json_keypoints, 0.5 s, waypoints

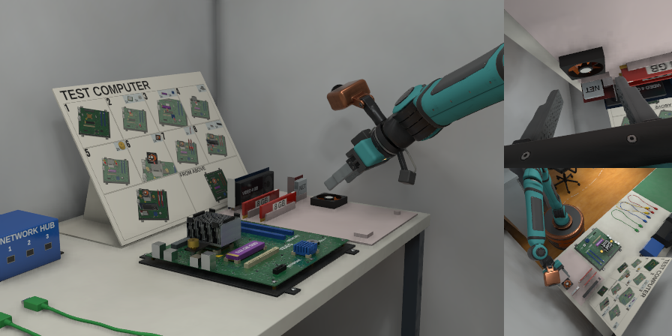R 881 -73 56, 66 33 -67, -45 89 0, 66. Camera -272 720 388, 87 -45 -22, -46 -89 -1
{"arm": {"points": [801.6, -112.9, 136.5, 900.6, -111.6, 56.1, 861.8, -34.6, 55.9]}}

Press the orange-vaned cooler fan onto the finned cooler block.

{"arm": {"points": [822.9, -101.1, 103.5, 921.6, -100.1, 22.8, 883.2, -22.9, 22.8]}}
